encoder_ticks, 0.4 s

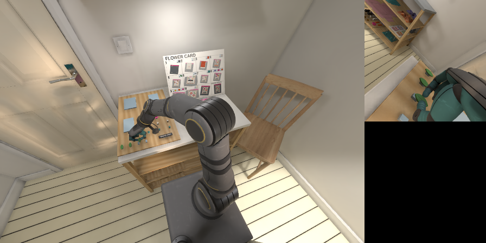R joints -11 16 12 110 44 47 -95, 398 245 34, 0 0 -100, 2 100 0, 4, tips 15 27 90, 15 48 92, 5 37 55. Torso joints 431. Base. Head -18 50. Camera 13 136 579, 61 -20 -77, -31 -95 0
1926,2226,2185,3303,2546,2585,963,4,15,27,90,15,48,92,5,37,55,431,0,0,2048,1844,2617

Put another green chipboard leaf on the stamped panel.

2032,2156,2109,3365,2575,2597,954,0,15,29,89,15,46,91,5,37,57,431,0,0,2048,1845,2617
